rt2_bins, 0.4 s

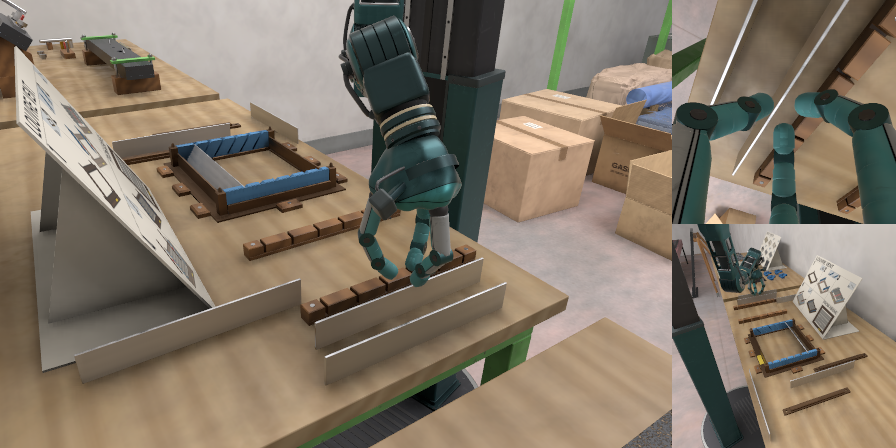R 349 272 65, 0 0 -100, -27 -96 0, 21, tips 0 -19 152, 16 10 152, -16 9 152. Base. Camera 794 558 399, -66 -59 -47, -67 74 1

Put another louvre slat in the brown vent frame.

0 128 128 120 128 128 128 219 128 128 128 128 128 128 128 128 128 128 128 128
